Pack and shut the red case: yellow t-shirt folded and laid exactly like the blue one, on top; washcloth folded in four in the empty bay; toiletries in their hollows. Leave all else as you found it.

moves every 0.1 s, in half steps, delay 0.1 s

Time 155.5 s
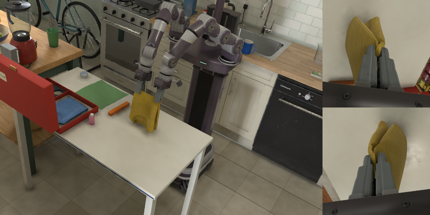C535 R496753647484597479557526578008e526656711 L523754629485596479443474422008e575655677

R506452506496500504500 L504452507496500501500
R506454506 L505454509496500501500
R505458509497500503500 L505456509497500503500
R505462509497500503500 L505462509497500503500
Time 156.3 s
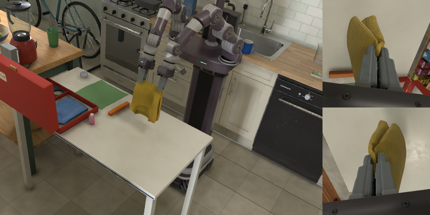C535 R498738649481595475556531577008e530646718 L525739631482595475444469423007e581645682

L501498501
hold
hold
hold
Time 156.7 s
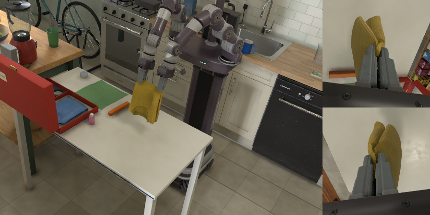C535 R498738649481595475556531577008e530646718 L525739631482595475444469423007e581645682

hold
hold
hold
hold
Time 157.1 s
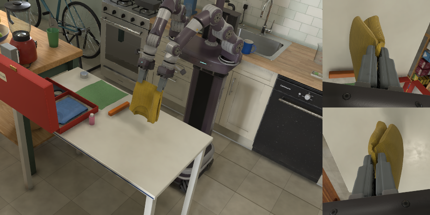C535 R498738649482595475556531577008e530646718 L525739631482595475444469423007e581645682

hold
hold
hold
hold
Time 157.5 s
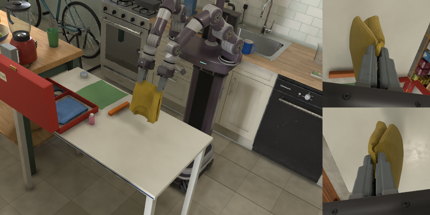C535 R498738649482595475556531577008e530646718 L525739631482595475444469423007e581645682

hold
B500497500
B502490500
B504480500
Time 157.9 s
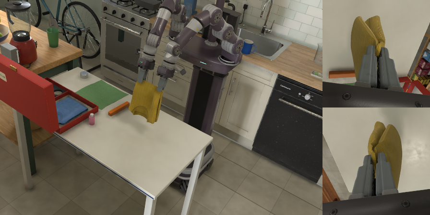C535 R498738649481595475556531577008e530646718 L525739631482595475444469423007e580645682

B506470500
B507461500
B509453500
B510446500
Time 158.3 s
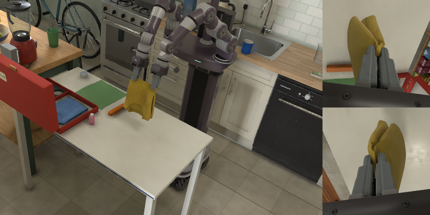C535 R487738654481595476556531577008e519646723 L514739636482595475444469423007e569645687

B512440499
B512436499
B513433500
B513432500
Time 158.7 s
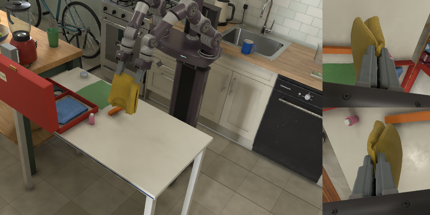C535 R464738665481595475556531577008e496646734 L491739647482595475444469423007e547645698

B513432500
B513434499
B512437500
B511442500
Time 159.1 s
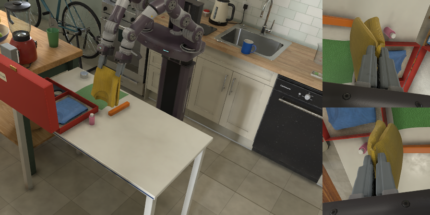C535 R437738677482595475556531577008e469646746 L464739660482595475444469423007e520645710

B510449500
B508457499
B506465500
B505474500
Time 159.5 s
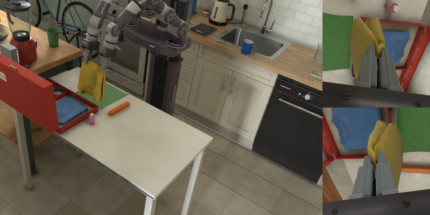C535 R416738687482595475556531577008e449646756 L443739670482595475443469423007e500645720

B503484500
B502494500
B507498500
B517498500
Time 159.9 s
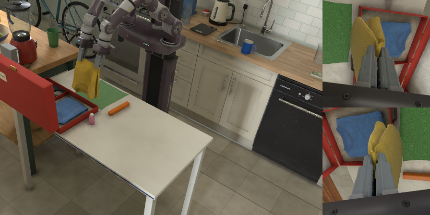C535 R409738691482595475556531577008e442646759 L436739673482595475443469423007e493645723

B529495500
B539493500
B548491499
B553491499
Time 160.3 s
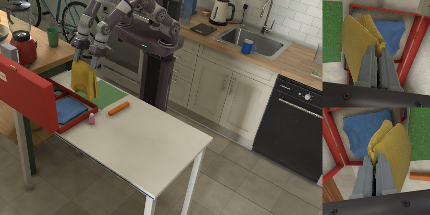C535 R402738683481595475556531577008e434646751 L429739666482595475444469424007e484645715

B556490500
B556490500
B555490500
B550492500
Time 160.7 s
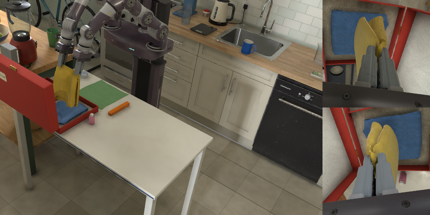C535 R384738666481595476556531577008e416646735 L411739649482595475443469423007e467645699

B543493500
B533494499
B523496499
B512498500
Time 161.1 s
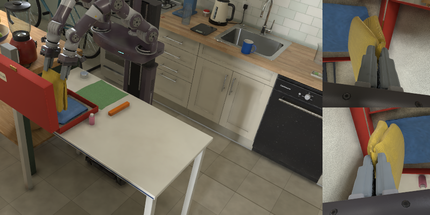C535 R370739653482595476556530577008e403646723 L397740635482595475443470423007e454645686

hold
hold
hold
hold
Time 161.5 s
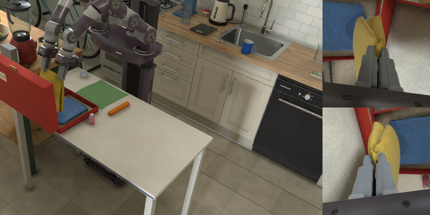C535 R368738652481595475556531577008e401645721 L395739634482595475443469424007e452644684

hold
hold
hold
hold
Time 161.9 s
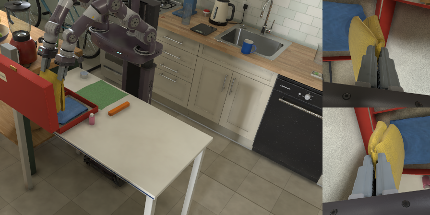C535 R368738651481595476556531577008e401646720 L395739633482595475443469424007e451645684

hold
hold
hold
hold
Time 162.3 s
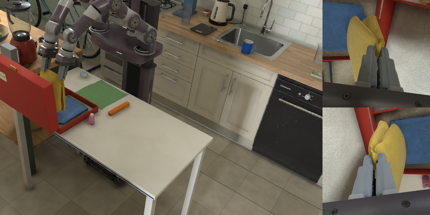C535 R368738651481595475556531577008e401646720 L395739634482595475443469424007e451645684

L501498501
hold
hold
hold
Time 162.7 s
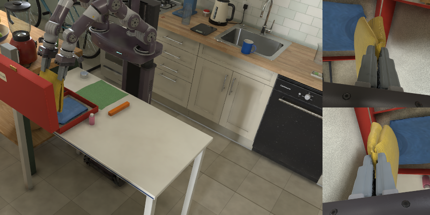C535 R368738651481595475556531577008e401646720 L395739634482595475443469424007e451645684

hold
hold
hold
hold
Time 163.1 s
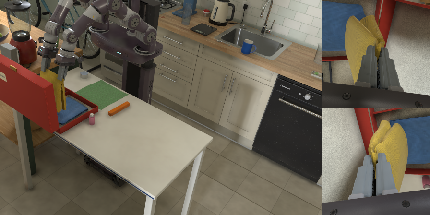C535 R368738651481595475556531577008e401646720 L395739634482595475443469424007e451645684

hold
hold
hold
hold
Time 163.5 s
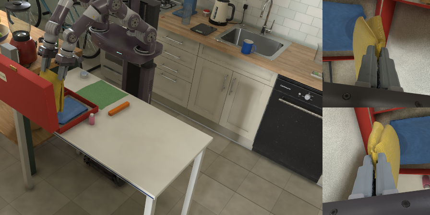C535 R368738651481595475556531577008e401646720 L395739634482595475443469424007e451645684

hold
hold
hold
hold
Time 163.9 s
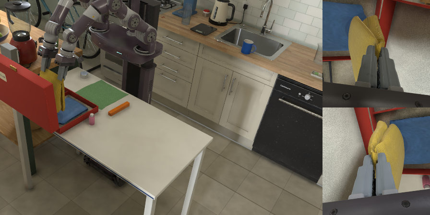C535 R368738651481595475556531577008e401646720 L395739634482595475443469424007e451645684

hold
hold
hold
hold
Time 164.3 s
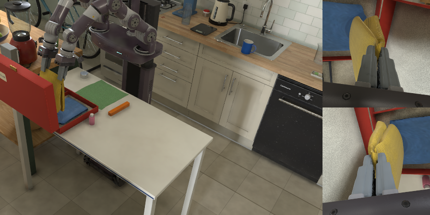C535 R368738651481595475556531577008e401646720 L395739634482595475443469424007e451645684

hold
hold
hold
hold
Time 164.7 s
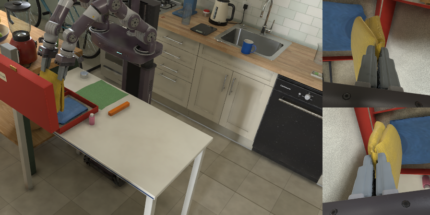C535 R368738651481595475556531577008e401646720 L395739634482595475443469424007e451645684

hold
hold
hold
hold
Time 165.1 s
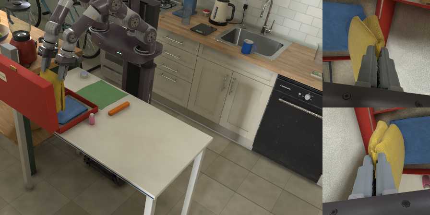C535 R368738651481595475556531577008e401646720 L395739634482595475443469424007e451645684

hold
hold
hold
hold
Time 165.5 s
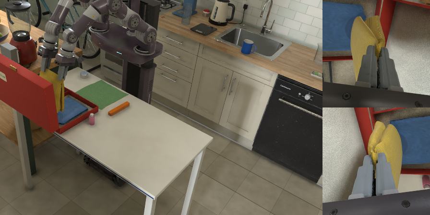C535 R368738651481595475556531577008e401646720 L395739634482595475443469424007e451645684

hold
hold
hold
hold
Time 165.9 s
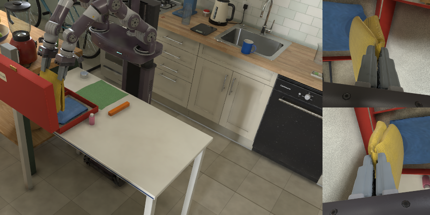C535 R368738651481595475556531577008e401646720 L395739634482595475443469424007e451645684

hold
hold
hold
hold
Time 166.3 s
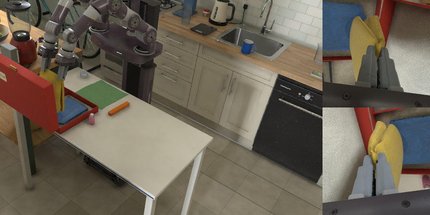C535 R368738651481595475556531577008e401646720 L395739634482595475443469424007e451645684

R501498501 L501498501
R502500496499500501500 L502500496499500501500
R500502492497500503500 L500502492497500503500
R499504487494500503500 L500504489496500504500
R500504486494500503500 L500504486496500504500
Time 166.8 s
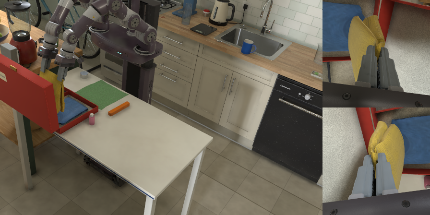C535 R368739650480595474556532576008e401647720 L395740632481595474444468424007e451645684

R500502486496500504500 L502502484494500503500
R500502486496500504500 L499502484494500503500
R500502486494500503500 L500502486496498504500
R500502489 L500502489496498504500
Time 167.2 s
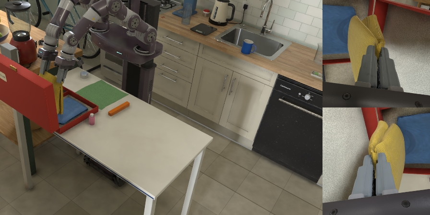C535 R368740646478593471555536575008e401648718 L394741629479593471444464425007e451646682

hold
R503498500499500501500
R501498501
hold
